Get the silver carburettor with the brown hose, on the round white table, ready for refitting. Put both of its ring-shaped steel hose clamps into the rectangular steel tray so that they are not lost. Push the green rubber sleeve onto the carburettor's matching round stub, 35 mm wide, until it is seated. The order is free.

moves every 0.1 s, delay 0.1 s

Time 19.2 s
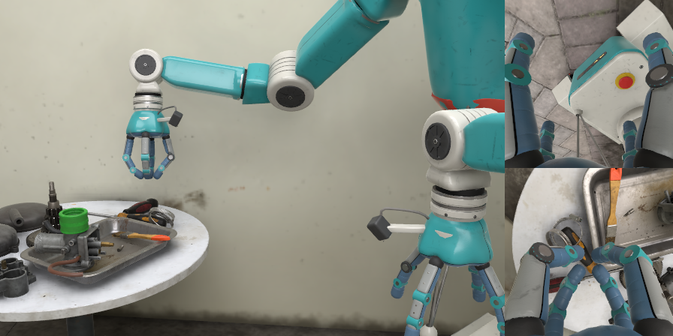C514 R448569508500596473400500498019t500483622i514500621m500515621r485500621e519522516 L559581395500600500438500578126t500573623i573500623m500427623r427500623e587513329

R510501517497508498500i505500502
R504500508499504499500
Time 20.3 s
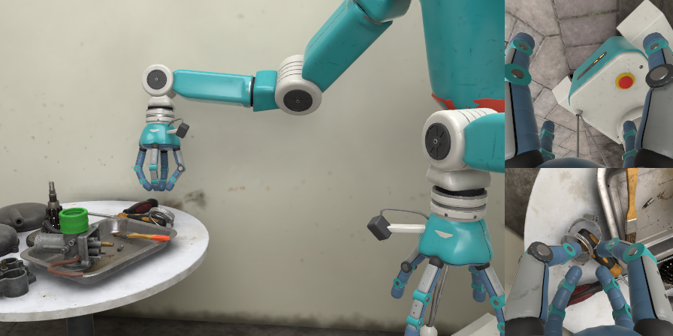C514 R452578511499595469400502509026t500480623i520500623m500520623r480500623e523525517 L559581395500600500438500578126t500573623i573500623m500427623r427500623e587513329

R499517495
R500513495
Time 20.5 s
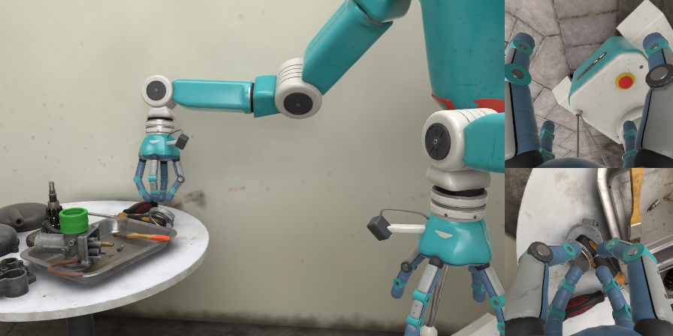C514 R451583510499595469400502509026t500480623i520500623m500520623r480500623e523526515 L559581395500600500438500578126t500573623i573500623m500427623r427500623e587513329

R500511496
R500505498
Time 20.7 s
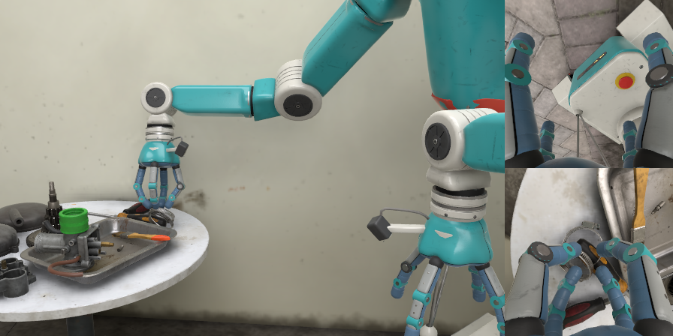C514 R452586509499595469400502509026t500480623i520500623m500520623r480500623e523527514 L559581395500600500438500578126t500573623i573500623m500427623r427500623e587513329

hold
hold
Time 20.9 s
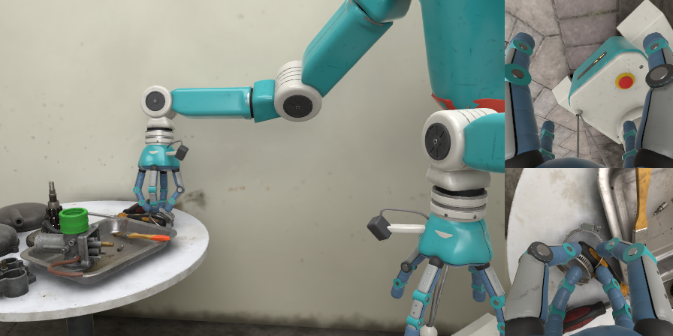C514 R451587508499595469400502509026t500480623i520500623m500520623r480500623e523527513 L559581395500600500438500578126t500573623i573500623m500427623r427500623e587513329

Rt500505500i495500500m500495500r505500500
hold
hold
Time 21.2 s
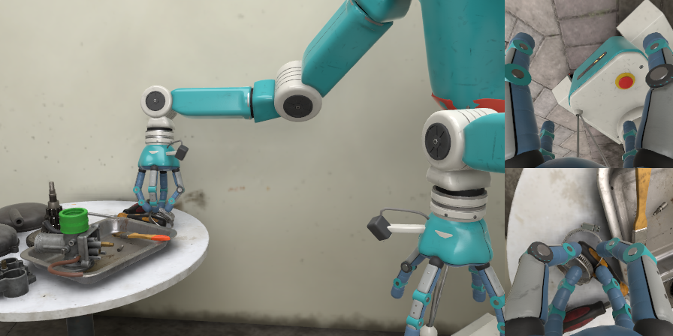C514 R451587508499595469400502509025t500481623i520500623m500520623r480500623e523527513 L559581395500600500438500578126t500573623i573500623m500427623r427500623e587513329

Rt500505500i495500500m500495500r505500500
Rt500505500i495500500m500495500r505500500
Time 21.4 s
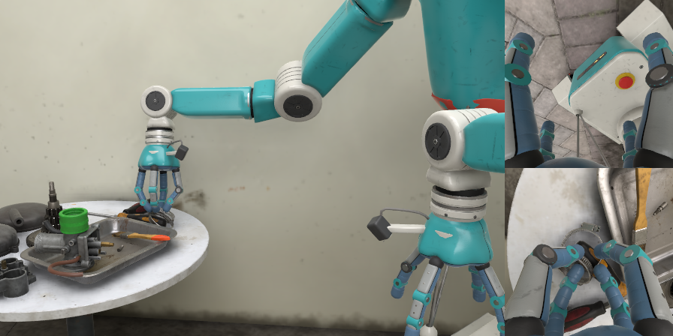C514 R451587508499595469400502509018t500485623i516500623m500516623r484500623e523527513 L559581395500600500438500578126t500573623i573500623m500427623r427500623e587513329

Ri495500500m500495500r505500500
Rt500505500i495500500m500494500r505500500
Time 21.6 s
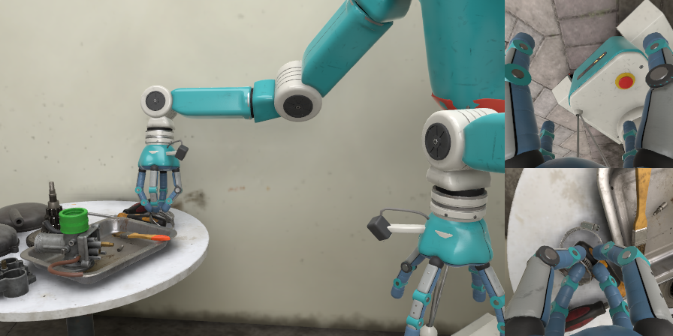C514 R451587508499595469400502509013t500487623i514500623m500514623r486500623e523527513 L559581395500600500438500578126t500573623i573500623m500427623r427500623e587513329

Rt500505500i495500500m500494500r506500500
Rt500505500i495500500m500499499r500500499
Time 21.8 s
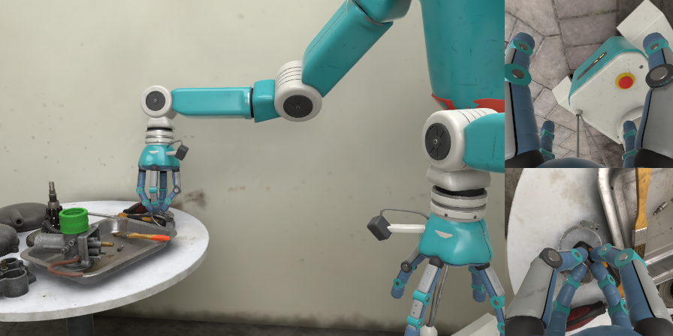C514 R451587508499595469400502509009t500489623i511500623m500512624r488500624e523527513 L559581395500600500438500578126t500573623i573500623m500427623r427500623e587513329

Rt500505500i494500500r500500499
Rt500505500i494500500
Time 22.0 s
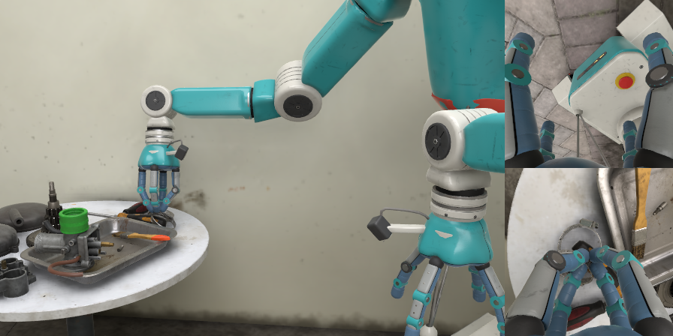C514 R451587508499595469400502509006t500492624i509500624m500511625r488500625e523527513 L559581395500600500438500578126t500573623i573500623m500427623r427500623e587513329

Rt500505497i493500496m500490496r511500496
Rt500510493i486500490m500483492r519500491
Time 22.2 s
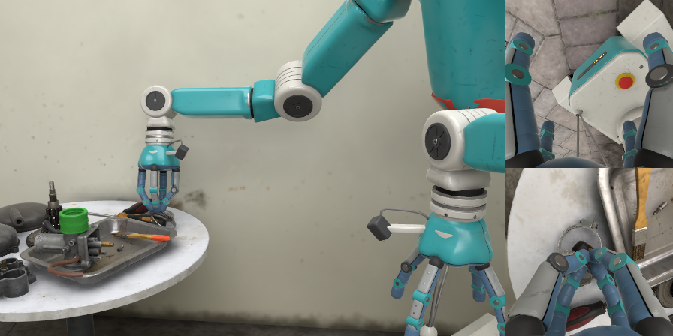C514 R451587508499595469400502509005t500493624i508500625m500511623r487500624e523527513 L559581395500600500438500578126t500573623i573500623m500427623r427500623e587513329

Rt500514489i480500484m500478487r524500486
Rt500513491i481500486
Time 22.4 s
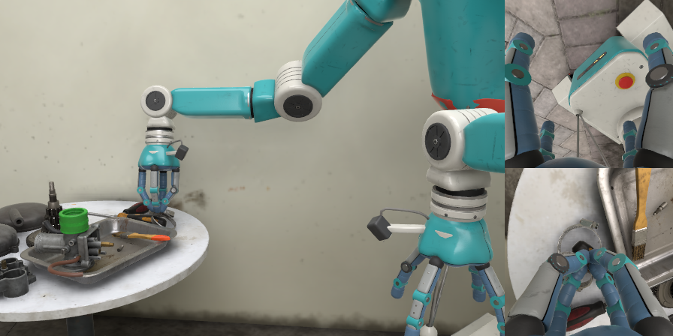C514 R451587508499595469400502509000t500494624i507500624m500507622r490500624e523527513 L559581395500600500438500578126t500573623i573500623m500427623r427500623e587513329

Ri481500487m500482489
Rt500509495i487500492m500488493r516500491
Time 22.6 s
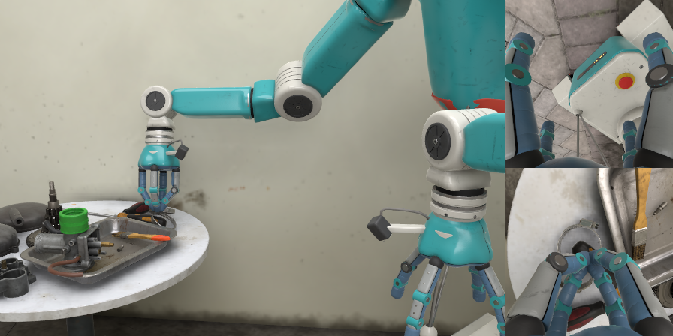C514 R451587508499595469400502509000t500495622i506500623m500506621r491500623e523527513 L559581395500600500438500578126t500573623i573500623m500427623r427500623e587513329

hold
hold
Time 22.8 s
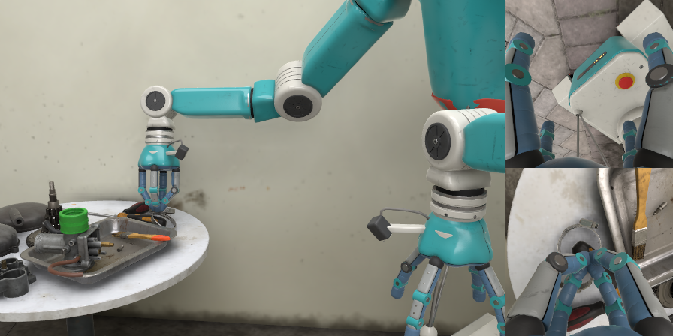C514 R451587508499595469400502509000t500495622i506500623m500505622r491500623e523527513 L559581395500600500438500578126t500573623i573500623m500427623r427500623e587513329

R500491501
R500482501
